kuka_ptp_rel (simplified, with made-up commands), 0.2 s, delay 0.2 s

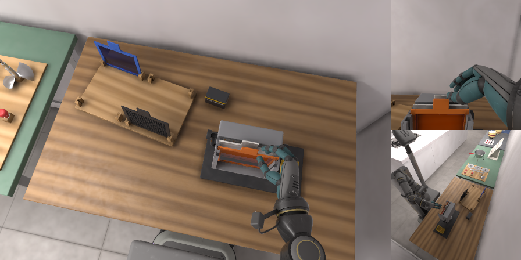R joints -7 -31 -43 127 62 40 -48, 414 -111 290, 55 58 -60, 83 -38 40, 10, tips 13 28 104, 18 51 106, 3 51 105. Torso joints 509. Base. Camera 208 0 923, 35 7 -94, 20 -98 0

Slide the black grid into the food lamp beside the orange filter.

PTP_REL {A1 -0.12, A2 0.53, A3 -0.16, A4 -0.37, A5 -0.02, A6 0.25, A7 0.25}
GRIP(10.7)
SET_base({forward -30.5, left 12.3, turn_left 0.00})
